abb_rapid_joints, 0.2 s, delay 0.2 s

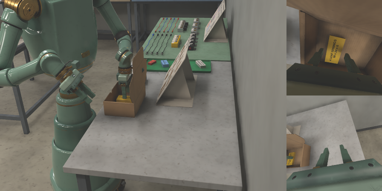R joints -9 32 6 128 66 -85 19, 406 -291 226, 62 28 -74, 39 -92 -2, 36. L joints 18 23 -57 103 63 -111 112, 301 105 46, 0 -2 -100, 33 -94 1, 67. Torso joints 469. Base. Camera 1200 -1146 805, -48 75 -45, 85 52 -4
T_ROB_R: MoveAbsJ [-9.3,32.1,6.0,128.3,66.0,-84.6,19.0], vmax, fine, tool0;
T_ROB_R: g_MoveTo 36.2;
T_ROB_L: MoveAbsJ [18.5,23.4,-56.6,103.0,63.1,-111.5,112.2], vmax, fine, tool0;
T_ROB_L: g_MoveTo 67.4;
Set_torso [468.6];
Set_base [0.0,0.0,0.0];

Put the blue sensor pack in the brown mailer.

T_ROB_R: MoveAbsJ [-9.2,32.0,5.9,128.4,65.9,-84.7,19.2], vmax, fine, tool0;
T_ROB_L: MoveAbsJ [21.7,32.2,-51.9,119.4,88.5,-130.4,121.0], vmax, fine, tool0;
Set_base [0.1,0.1,0.0];
